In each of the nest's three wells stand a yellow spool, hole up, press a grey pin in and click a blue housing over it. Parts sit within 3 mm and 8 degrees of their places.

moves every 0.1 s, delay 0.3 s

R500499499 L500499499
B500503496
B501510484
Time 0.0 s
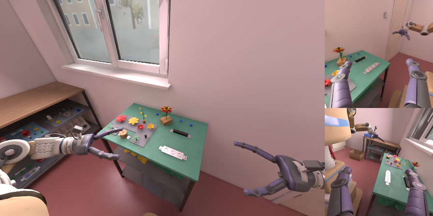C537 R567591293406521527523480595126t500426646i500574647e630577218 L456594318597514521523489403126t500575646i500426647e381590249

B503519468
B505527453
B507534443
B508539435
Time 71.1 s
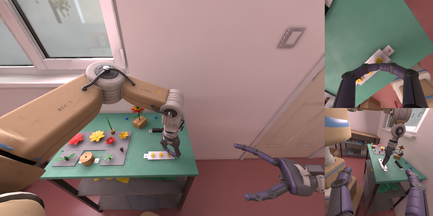C537 R566591291406521527523481595126t500426646i500574647e628580216 L509626325499600499574500433000t500508630i500494630e462532321

hold
Lt500500501
hold
hold
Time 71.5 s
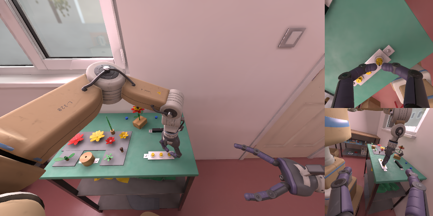C537 R566591291406521527523481595126t500426646i500574647e628580216 L509626325499600499574500433011t500515629i500487630e462532321

L499497499501500498500
L498495499505500495500
L498494499506500495500
L499496499503500497500
hold
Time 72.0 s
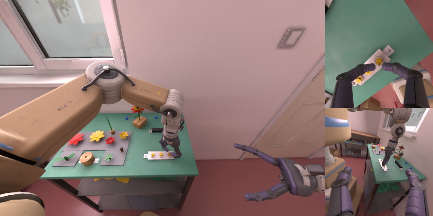C537 R566591291406521527523481595126t500426646i500574647e628580216 L509626325500600500574500433013t500515630i500485630e461532321

hold
hold
hold
hold
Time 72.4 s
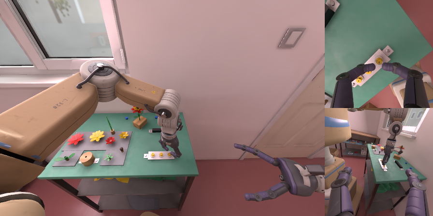C537 R566591291406521527523481595126t500426646i500574647e628580216 L509625325505600505574500433013t500515630i500485630e458531322

hold
Lt500494500i500505501
hold
L498499499i500505500
Lt500496500i500506500
Lt500497500i500506500
Lt500496500i500505500
Lt500499498i500503498
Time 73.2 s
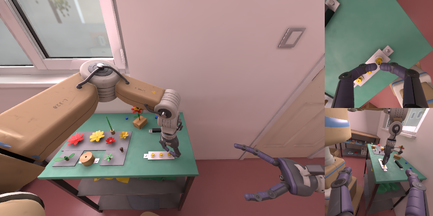C537 R566591291406521527523481595126t500426646i500574647e628580216 L509625325505600505574500433004t500509630i500489631e458531322

Lt500498498i500504497
L499500499t500498498
Li500504498
L499501500
L499502500
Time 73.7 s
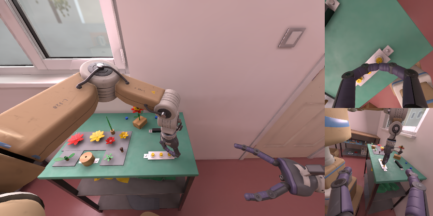C537 R566591291406521527523481595126t500426646i500574647e628580216 L509625325505600505574500433000t500507630i500494631e458531322

L499502499
L498502499t500496498i500506497
L498503499t500493496i500511494
L498503500t500490494i500515490
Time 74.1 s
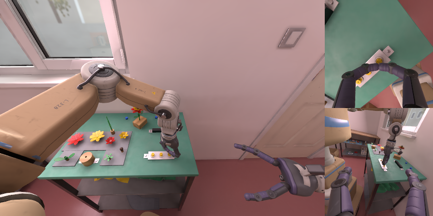C537 R566591291406521527523481595126t500426646i500574647e628580216 L509626325505600505574500433000t500507630i500494630e458531322

L499503500i500515491
L499503499
L498503499
L498502499
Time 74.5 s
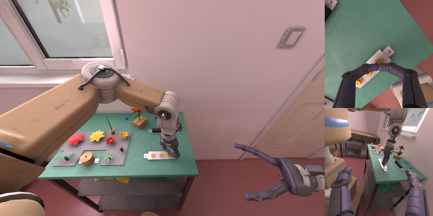C537 R566591291406521527523481595126t500426646i500574647e628580216 L509627325505600505574500433000t500506629i500494630e458532323

Lt500491495
hold
hold
L498495500t500493495i500513492
